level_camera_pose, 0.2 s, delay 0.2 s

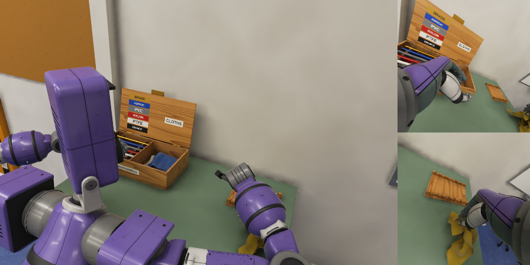R 216 668 735, 0 100 -1, 72 1 69, 0, tips 15 39 125, 21 52 126, 4 50 126, -13 48 122. L -267 587 938, 88 43 -21, -23 0 -97, 34, tips 15 -22 124, 21 -71 125, 4 -71 125, -13 -72 122. Base. Camera 787, 3 46 89, 100 -6 0
R554667434500600499572501569000t500500500i500500500m500500500r500500500 L433647485588543479477500403034t500500500i500500500m500500500r500500500 B500500500

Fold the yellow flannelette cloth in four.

R551657434501600501569499572000t501512495i499492497m500495498r500501500 L433647485588543479477500403035
